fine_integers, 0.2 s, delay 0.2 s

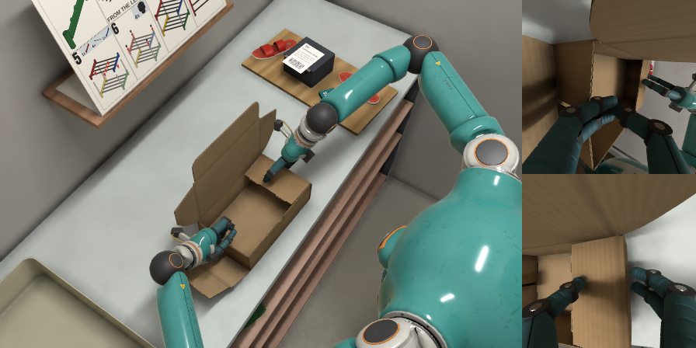R 521 -107 85, 36 21 -91, -5 -97 -24, 65, tips 0 -43 146, 12 39 146, -12 39 147. L 520 111 82, -3 -83 -56, -3 -56 83, 0, tips 0 10 144, 12 3 143, -12 1 144. Base. Camera 121 565 1195, 32 -47 -82, -83 -56 0
52130,-10677,8493,-28597,1347,-5190,6496,0,-4273,14583,1151,3918,14645,-1152,3949,14662,52034,11074,8210,21606,-470,-140,0,0,1029,14371,1152,340,14279,-1151,116,14377,0,0,0

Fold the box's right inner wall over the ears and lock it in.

52287,-10697,7890,-29359,1164,-5278,6391,0,-4066,14478,1151,3977,14642,-1151,3954,14661,52148,11204,7104,21550,-426,-266,0,0,862,14307,1151,-859,14686,-1151,-512,14541,-4,6,-1
